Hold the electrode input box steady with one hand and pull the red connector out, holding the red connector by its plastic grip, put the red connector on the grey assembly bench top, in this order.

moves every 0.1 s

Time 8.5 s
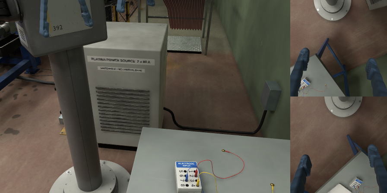C533 R446557429500600500574500568124e381512380 L494553476500600500574500568124e555518523

hold
R502501499500501500500 L501501498
R505503496501503500492 L502503496499501500497
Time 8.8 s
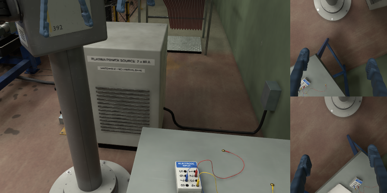C533 R446557429500600500574500567124e381512380 L494553476500600500574500568124e555518523

R511506492502508499500 L504507490498502499500
R518510486503512498484 L506511484497503499497
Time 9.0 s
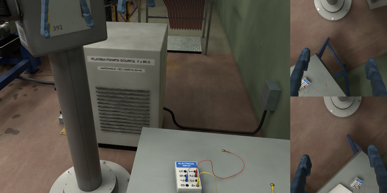C533 R447558428500600501576499565124e382513379 L494553475500600499574500567121e555519523

R525514481505517498500 L508515476496505498500
R531517477506521497478 L511520468495506498497
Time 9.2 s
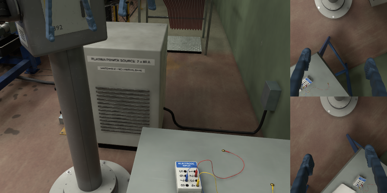C533 R450560426502600503581497559108e382515379 L495556471501600497575501566118e556520522

R536519474506524497500 L514524462493507497500
R537520472506525497493 L516527458492508497496
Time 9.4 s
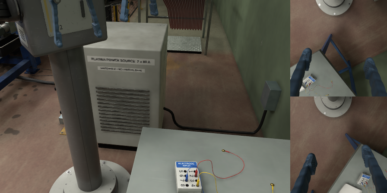C533 R456562422504600507588494548100e383519378 L497559466502600495578502563115e556521520

R538521472506526497500 L516528456492508497500
R538521472506526496492 L516528456492509497497
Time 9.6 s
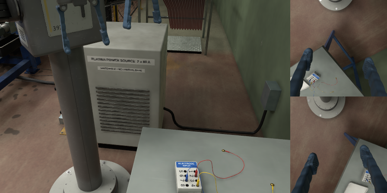C533 R460565418505599509592492538093e385522377 L499562461503600491580503560111e556524519

R538521472506526496500 L516528455491509497500
R538521471506525496492 L517528455491509497496
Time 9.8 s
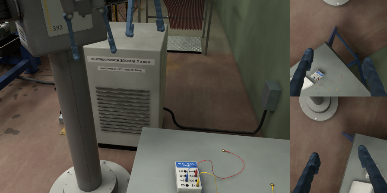C533 R468569413509599512597488520085e387526376 L502568452504599486584504555108e557526517

R538521472506525496500 L517529455491509497500e502523490
R538521471506525496492 L517529454491508497496e502524489
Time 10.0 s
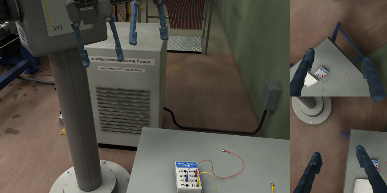C533 R474572408513598514599486506077e388530375 L505573444505598481586505550104e557530516

R538520472507526496500 L517529455491509497500e501524489
R538520471506526496492 L517529455491509497497e501523490
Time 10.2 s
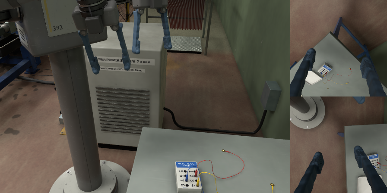C533 R480576403516597516598485492069e391534375 L507577437505597477589506546100e557533514

R538520472506526496500 L517529455491509496500e500523490
R538520471506526497492 L517529454491508496496
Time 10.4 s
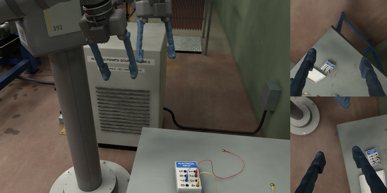C533 R486579399520596517596484477060e393537375 L510582430505596473591507541097e557537512

R539520471506526496500e517526503 L516528454491508496500
R539520471506525496492 L516528455491508497497
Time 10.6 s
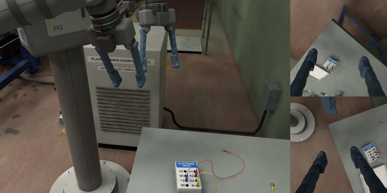C533 R492582394524596517591483463052e396541376 L512587423506595468593506537093e557540510

R538521471506526496500 L516528455491509497500
R538521471506525496493 L516528455491509497496
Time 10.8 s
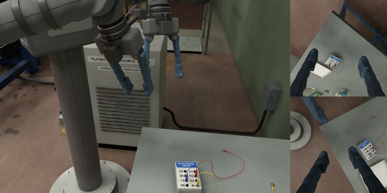C533 R498585389528594517585483450044e399545376 L515591415506593464595507532090e556544508

R538521471506526496500 L517529455491509497500
R538520471506526496492 L517529455491509497497
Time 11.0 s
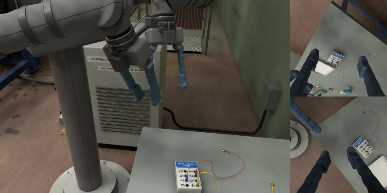C533 R504589385532593516577484438037e402548377 L517596408505591460596506527086e556548506

R539520472506526496500 L517529455491509497500
R539520471506526496492 L516528454491509497496e495514488
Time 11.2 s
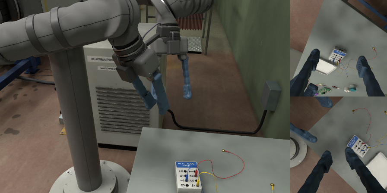C533 R510592380536592514567486427029e406551379 L520600401504589455597506522083e555551504

R539520471506526496500 L516528455491508497500e494511487
R538519471506526496494 L516528455491508497500e493511486
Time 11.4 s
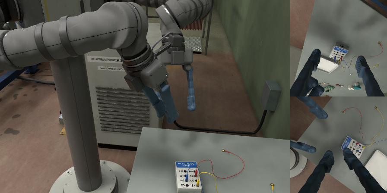C533 R517595375539591513555487418021e410553380 L522605394503587451598505517079e554553502

R537520472506526496500 L515528457491508497500e493514487
R536521473506526496500 L514529460491509497497e493512487
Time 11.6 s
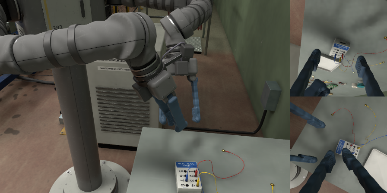C533 R522599371542590510543490410015e415555383 L525610387502585448599505512079e553555499

R533523476506526496500 L512529465491509497500e494512489
R529525479506526497500 L510529470491508497500e494512491
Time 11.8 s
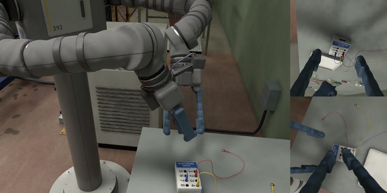C533 R528602367545589507530493405015e419557386 L527614381501583444600503507076e551557497

R524525483505524497500 L508527475492507497500e495509493
R519525488505522497497 L505522481493506497500e496505494
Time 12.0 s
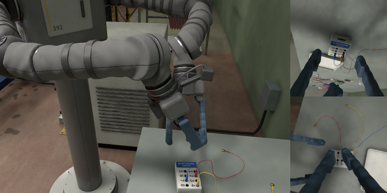C533 R532606363547588504516496401015e423559388 L528619376500580440600502502076e550558496

R514520492504518497500 L503517486494505498500e498501495
R509515494503514497500 L502512491496504499500e499498497
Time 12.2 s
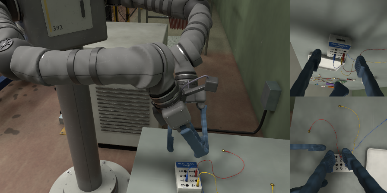C533 R534610362549587501505499400013e425562390 L529622374499578438600501499076e550559494

R506509497501509498500 L502507495e499498498
Le500498499
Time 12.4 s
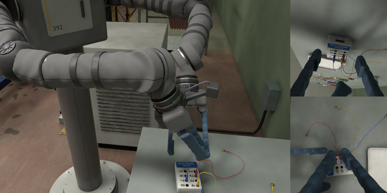C533 R536612361550587499499500400012e425563390 L529624373498577436600500497076e550558494

hold
hold
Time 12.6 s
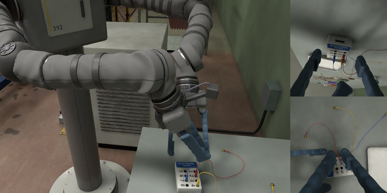C533 R536612361550587498497500400012e425564390 L529624373498577436600500497076e550558494

hold
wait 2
R500503500 L500504499
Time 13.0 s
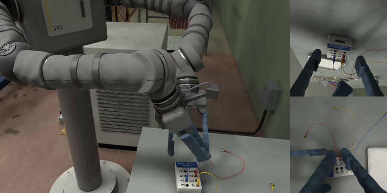C533 R536612361550587498497500400012e425564390 L529624373498577436600500497076e550558494

R500506500 L499508497499500500500
R499512501 L498516495
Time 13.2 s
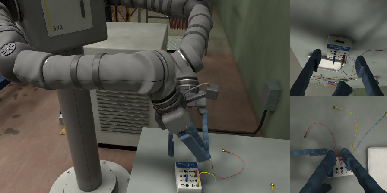C533 R536613361550587498497500400012e425564390 L529625372498577436600500497076e549559494

R499518501 L498522493
R498521501501500500500 L498525492e492510489
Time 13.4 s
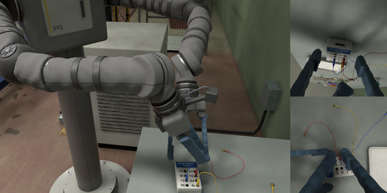C533 R536616361550587498497500400012e425566391 L529628371498576436600500497076e549561493

R498522501 L498525492e492505488
R498519502 L499519494e494502490
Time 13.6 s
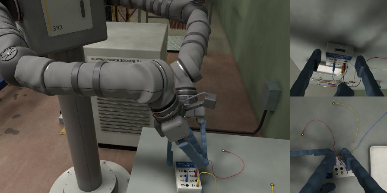C533 R535619361550587499497500400012e424567391 L528632370498577436600500497076e547562491

R499514501 L499513495
hold
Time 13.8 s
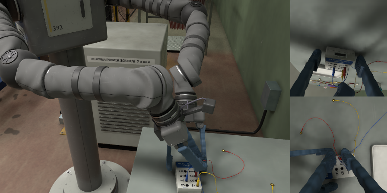C533 R535622362550587499497501400012e424569391 L528635369498576436600500497076e547562490

hold
hold
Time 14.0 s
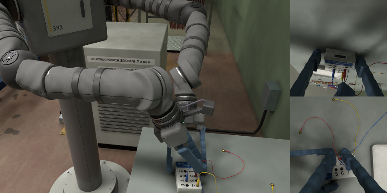C533 R535622362550587499497501400012e424569391 L528636369498576436600500497076e546563489

L500500500500500500470
hold
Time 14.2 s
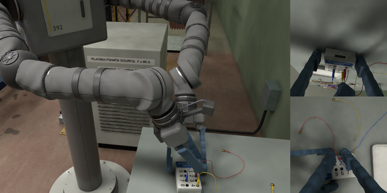C533 R535623362550587499497501400012e424569391 L528636369498576436600500497076e546563489

hold
hold
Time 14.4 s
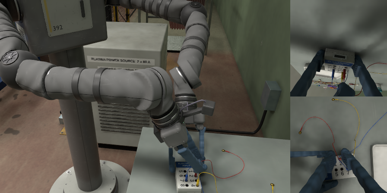C533 R535623362550587499497501400012e424569391 L528636369498576436600500497060e546563489

hold
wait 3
R500503500 L500502500
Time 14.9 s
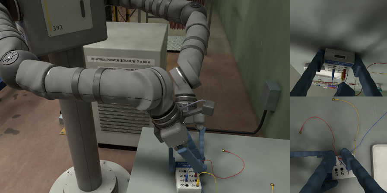C533 R535623362550587499497501400012e424569391 L528636369498576435600500497059e546563489

R499506500 L500504500
R499511501500499500500 L500506500
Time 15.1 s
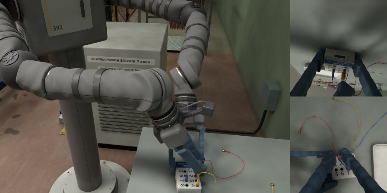C533 R535624362550587499497501400012e424570391 L528636369498576435600500497059e546563489

R499515500 L500507500
R499517500 L500509500
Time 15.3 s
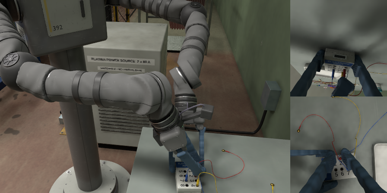C533 R535626362550587499498501400012e424571392 L528636369498576435600500497059e546563489

R500516500 L500511500
R500512500499500500500
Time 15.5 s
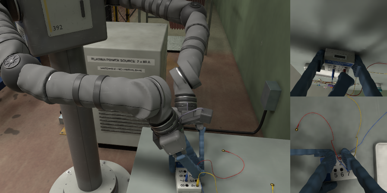C533 R535628362550587499498500400012e424572392 L528636369498576435600500497059e546563489

R500509500
hold
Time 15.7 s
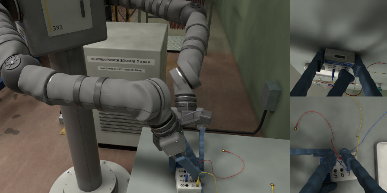C533 R535630362550587499498500400012e424573392 L528636369498576435600500497059e546563490

hold
R501501499
R501501499500500500487
hold
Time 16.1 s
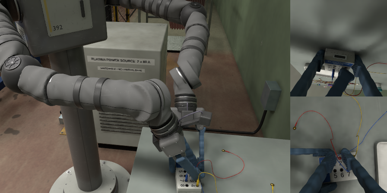C533 R535630362550587499498500400012e424573392 L528636369498576435600500497059e546563490

hold
hold
